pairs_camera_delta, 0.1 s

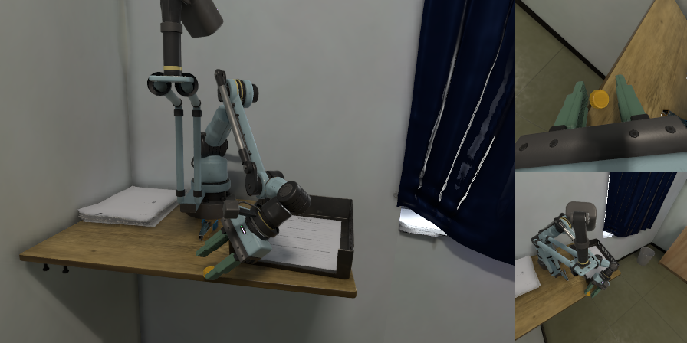R -95 180 658, -75 61 23, -44 -74 51, 40. Camera 360, 3 -97 -22

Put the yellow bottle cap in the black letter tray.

position x=-1 y=+14 z=+2 rotation rx=+4.9 ry=-4.2 rz=-1.0
